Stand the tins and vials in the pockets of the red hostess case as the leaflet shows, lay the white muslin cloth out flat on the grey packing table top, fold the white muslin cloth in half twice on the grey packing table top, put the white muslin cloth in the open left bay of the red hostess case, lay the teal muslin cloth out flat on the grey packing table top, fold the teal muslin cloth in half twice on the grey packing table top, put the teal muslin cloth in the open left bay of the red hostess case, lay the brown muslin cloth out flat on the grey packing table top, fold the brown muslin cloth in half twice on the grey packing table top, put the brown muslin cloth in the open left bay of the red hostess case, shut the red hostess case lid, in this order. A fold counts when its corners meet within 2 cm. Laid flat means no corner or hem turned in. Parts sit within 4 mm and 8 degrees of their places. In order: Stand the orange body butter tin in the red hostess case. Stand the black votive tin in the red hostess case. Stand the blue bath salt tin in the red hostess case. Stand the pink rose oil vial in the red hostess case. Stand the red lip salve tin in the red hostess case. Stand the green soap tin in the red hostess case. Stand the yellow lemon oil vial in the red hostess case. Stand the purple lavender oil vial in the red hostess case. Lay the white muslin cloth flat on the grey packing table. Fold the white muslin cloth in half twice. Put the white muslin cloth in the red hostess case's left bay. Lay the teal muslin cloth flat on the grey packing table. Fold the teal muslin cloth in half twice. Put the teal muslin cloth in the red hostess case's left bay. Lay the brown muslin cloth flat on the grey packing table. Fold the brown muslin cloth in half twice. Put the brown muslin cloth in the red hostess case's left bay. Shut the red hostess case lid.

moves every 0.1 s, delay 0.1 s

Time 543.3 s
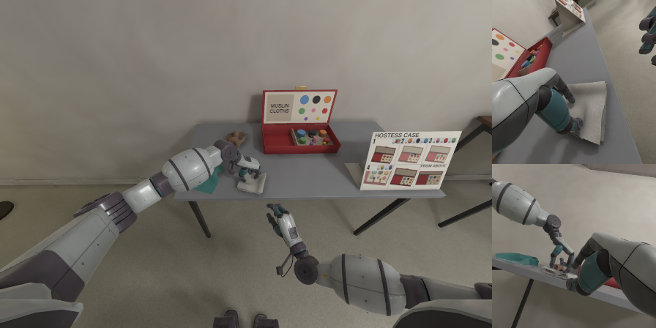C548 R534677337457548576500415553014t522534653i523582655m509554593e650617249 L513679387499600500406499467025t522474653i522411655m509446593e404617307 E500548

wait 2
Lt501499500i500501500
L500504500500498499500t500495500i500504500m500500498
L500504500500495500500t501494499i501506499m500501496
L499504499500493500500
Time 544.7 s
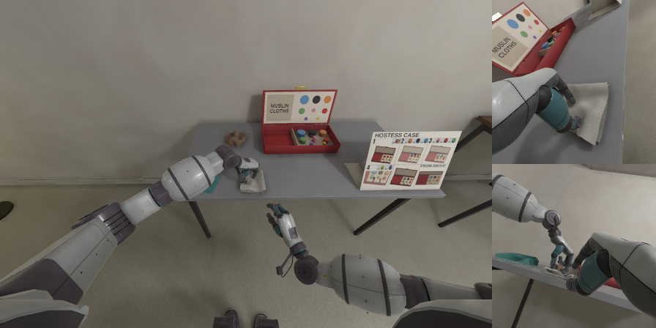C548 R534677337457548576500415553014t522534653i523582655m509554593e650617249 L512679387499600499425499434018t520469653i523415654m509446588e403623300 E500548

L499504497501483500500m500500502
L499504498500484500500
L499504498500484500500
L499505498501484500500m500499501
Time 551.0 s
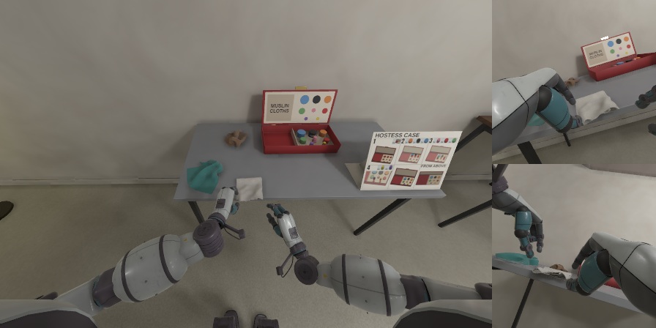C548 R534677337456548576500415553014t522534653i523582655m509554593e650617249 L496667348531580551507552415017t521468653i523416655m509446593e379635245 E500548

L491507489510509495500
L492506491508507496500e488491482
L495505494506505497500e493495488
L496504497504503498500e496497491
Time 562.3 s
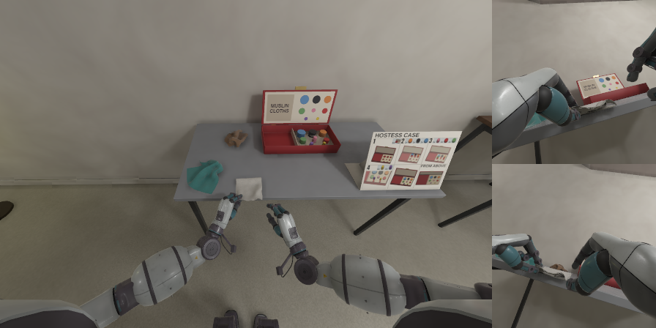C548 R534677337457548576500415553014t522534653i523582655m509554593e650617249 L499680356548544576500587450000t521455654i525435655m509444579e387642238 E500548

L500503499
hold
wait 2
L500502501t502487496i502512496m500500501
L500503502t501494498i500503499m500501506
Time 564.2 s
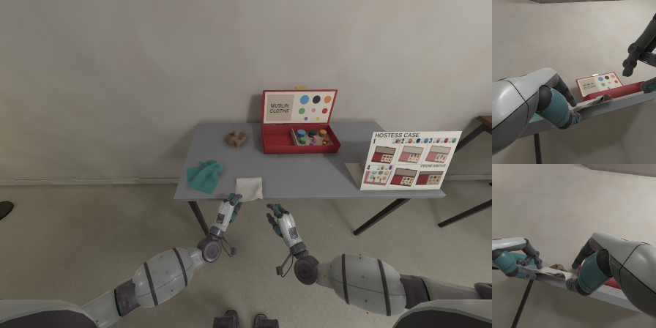C548 R534677337457548576500415553014t522534653i523582655m509554593e650617249 L499683355547544576500587450006t521461653i524423655m509445593e387642238 E500548

L500498498t500495500i500504500
Lt500495500i501504500
L500499499t500495500i501504500
L500498499t500495500i501504500
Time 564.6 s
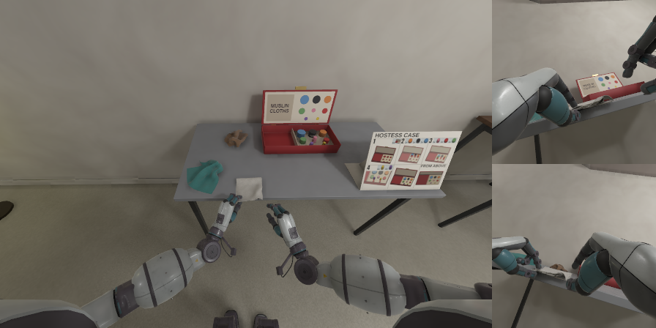C548 R534677337457548576500415553014t522534653i523582655m509554593e650617249 L499682354547544576500586450000t522455653i524427655m509445593e387642238 E500548

L500498499t500495500i500504500
L500498499t500495500i500505500
Lt499495500i500506500
Lt500493499i501507499
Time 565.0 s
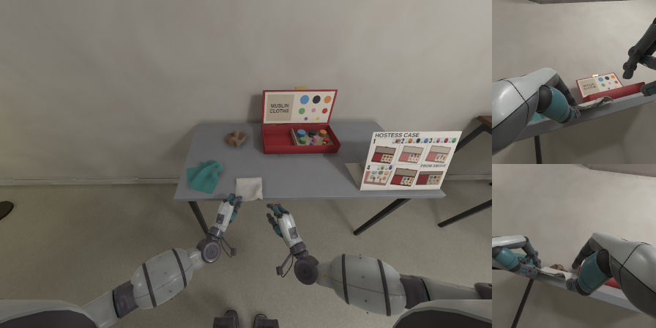C548 R534677337457548576500415553014t522534653i523582655m509554593e650617249 L499682354547544576500587450000t522451654i524430655m509445593e387642237 E500548

Lt500495498i501505498
Lt501489497i502511497m500500498
Lt501484495i502515495m500501496
Lt501483495i502517495
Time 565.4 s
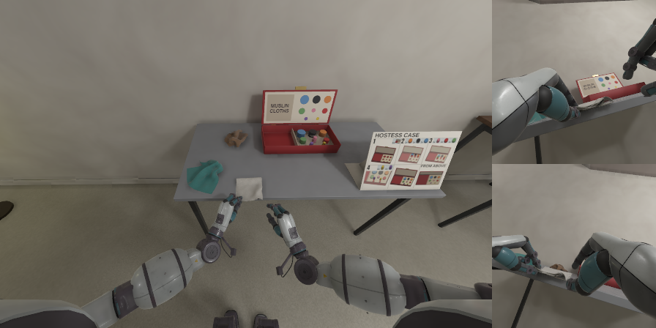C548 R534677337457548576500415553014t522534653i523582655m509554593e650617249 L499682354547544576500587450000t521451654i524431656m509445592e387642237 E500548

Li503516495m500500496
Lm500500496
L500498500t502482494m500500496
L500496500i502516494m500500496
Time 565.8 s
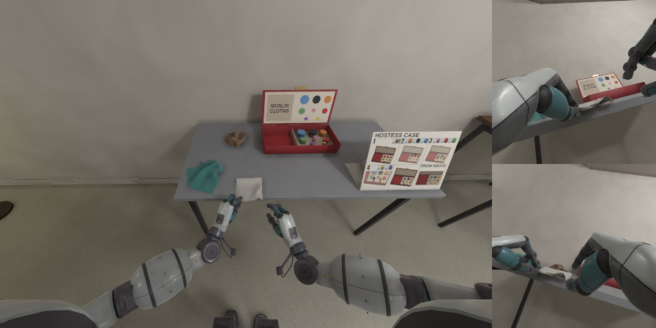C548 R534677337457548576500415553014t522534653i523582655m509554593e650617249 L499682354547544576500587450000t521451655i525433656m509446587e387642237 E500548

L500493501m500500496
L500491501t501482494m500500496
L500489502499500500500m500500496
L499487503497500500500m500499497
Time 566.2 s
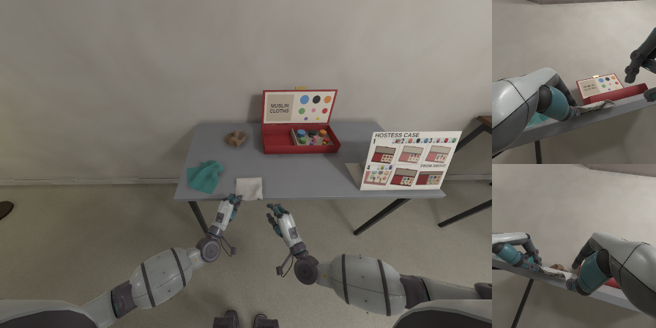C548 R534677337457548576500415553014t522534653i523582655m509554593e650617249 L499679354547544576500587450000t521450654i524431656m509446582e386641237 E500548

L499488504496500500500
L499492503496500500500m500498499
L499496502497500500500
L500496502
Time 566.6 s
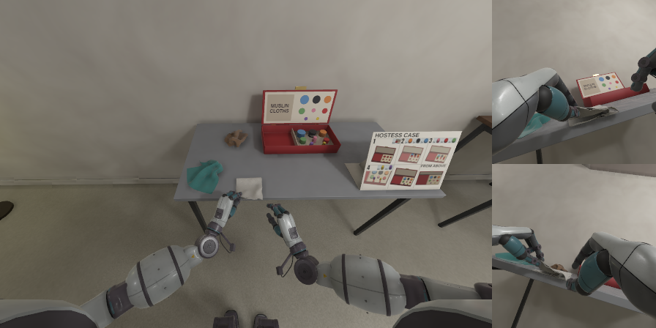C548 R534677337457548576500415553014t522534653i523582655m509554593e650617249 L499674355547548574500584446000t521450654i524431656m509445579e385641236 E500548

hold
hold
hold
hold
R499499502499500500500t500497500i499503500 L499500501499500500500
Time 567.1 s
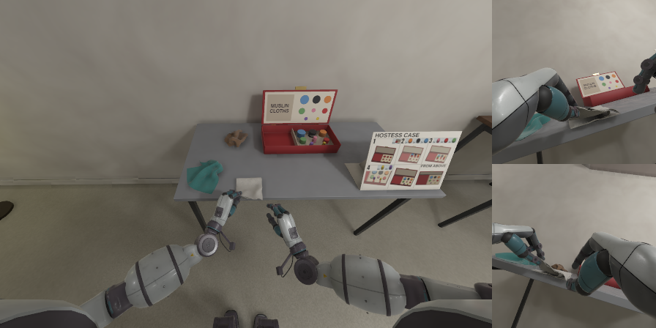C548 R534677337457548576500415553014t522534653i523582655m509554593e650617249 L499673356547549573500583445000t521450654i524431656m509444579e385640236 E500548

R497497504498500501500t500493500i499507500
R495496507496499501500t500490500i499510500 L500499502499500500500
R494495508493499501500t500489500i499510500 L500499503499500500500
R493494510492499501500i499507500 L500498503498500500500
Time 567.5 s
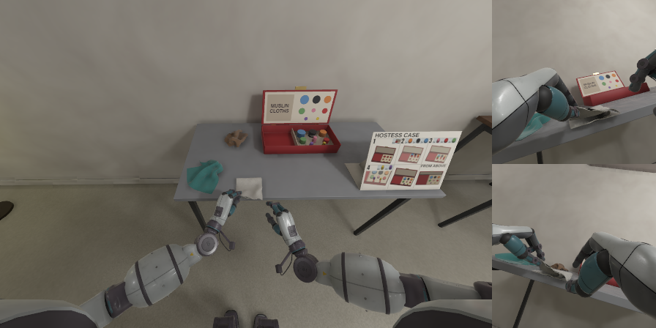C548 R532676339456550575500417556024t522528653i522589655m509554593e650617250 L499673356547550573500583444000t521450654i524431656m509444579e385640236 E500548

R492495512491499500500 L499498503498500500500e502502497
R492495513491499500500 L499499504498500500500
R493496513490499500500 L499499504498500500500
R492497513490499500500 L499499504
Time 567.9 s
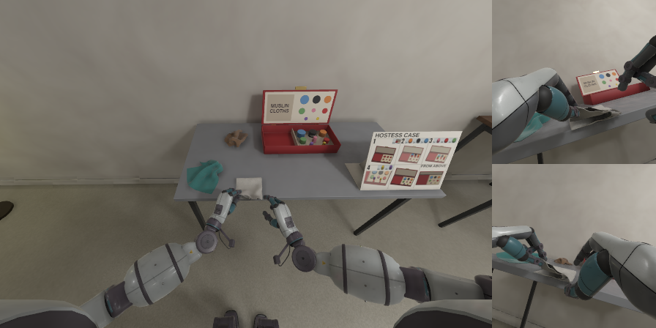C548 R529674343454559567500425566034t521520653i521596655m509554593e650615252 L498673358547552571500581441000t521450654i524431656m509444579e385641235 E500548

R492499513491500500500e498496513 L498500503498500500500
R492500511491500500500e498496514 L498501504
R493499512490500500500 L498500504498500500500
R493502511490500500500 L498503502
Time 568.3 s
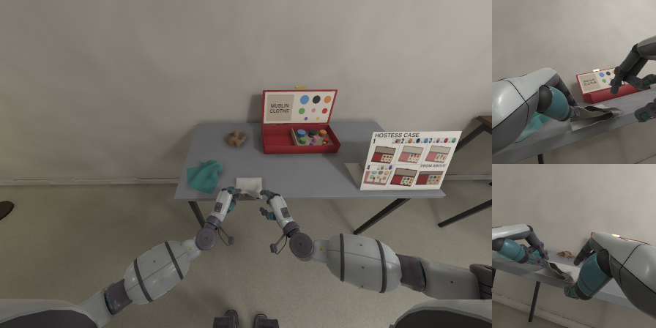C548 R525674349453567558500435576035t521520653i521596655m509554593e650614258 L498673360547553570500580440000t521450654i524431656m509444579e385641236 E500548

R494501512491500500500 L498503502
R494505514491500500500 L498505501
R493507517492500499500 L499505501
R494511513495500499500 L499505500
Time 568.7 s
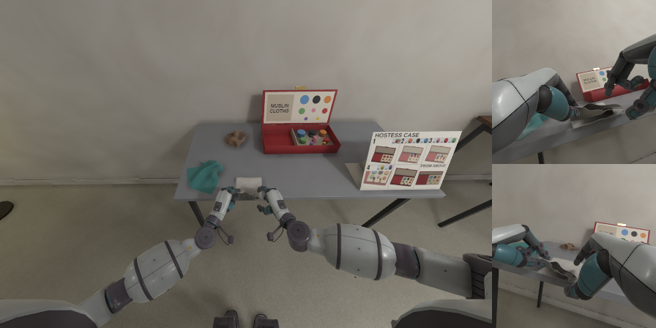C548 R523675353453574548501446584035t521520653i521596655m509554593e648613263 L497674360547554569500579438000t521450654i524431656m509444579e385641236 E500548

R497514508 L499503500
R500513504e495504503 L499502500
R500508503e497502503 L500501500
R500505502 L500501500
